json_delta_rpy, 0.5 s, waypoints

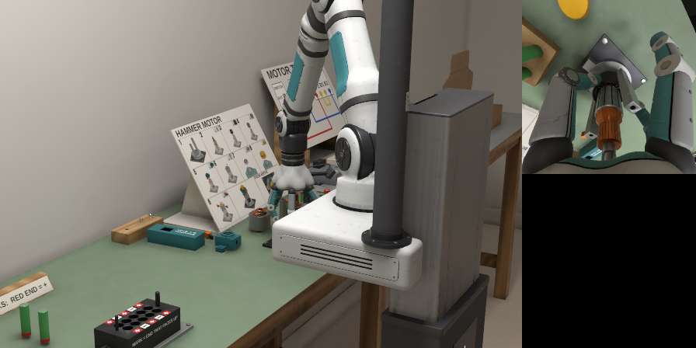R 374 -246 913, -1 0 -100, 17 98 -1, 45, tips 0 -32 146, 89 -29 145, 18 24 147, -17 24 147, -97 -31 142. Base. Camera -582 1463 1594, 50 -82 -27, -85 -52 0

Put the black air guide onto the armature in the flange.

{"arm": {"position": {"x": -0.1, "y": -0.6, "z": -0.4}, "grip": 0.36, "thumb": {"thumb_x": 0.0, "thumb_y": -6.9, "thumb_z": 0.2}, "index": {"index_x": 5.5, "index_y": -2.0, "index_z": -3.0}, "middle": {"middle_x": 4.9, "middle_y": 6.5, "middle_z": 0.3}, "ring": {"ring_x": -4.4, "ring_y": 6.6, "ring_z": 0.4}, "little": {"little_x": -2.9, "little_y": -0.9, "little_z": -1.9}}, "base": {"forward": 0.0, "left": 0.1, "turn_left": 0.0}}
